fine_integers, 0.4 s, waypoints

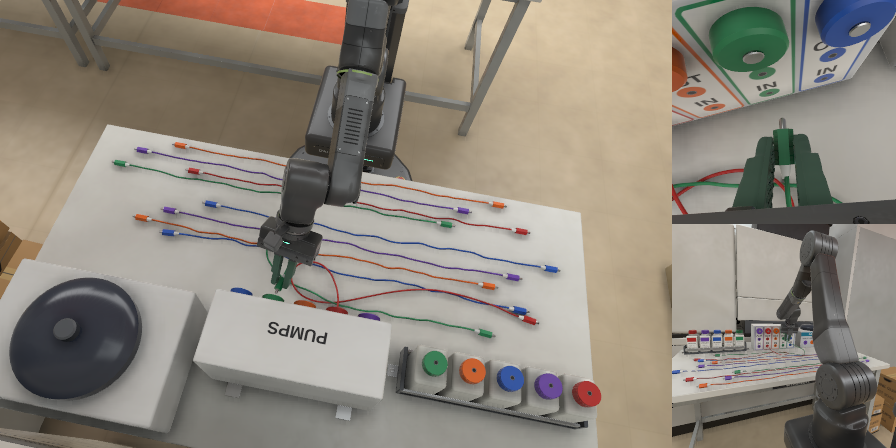R 654 -62 94, 51 -9 -85, -17 -99 0, 14. Base. Camera 967 61 972, -46 -4 -89, -20 98 6
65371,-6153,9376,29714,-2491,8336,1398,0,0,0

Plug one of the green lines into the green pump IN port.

67304,-5888,4494,30353,114,8467,0,-22,7,3
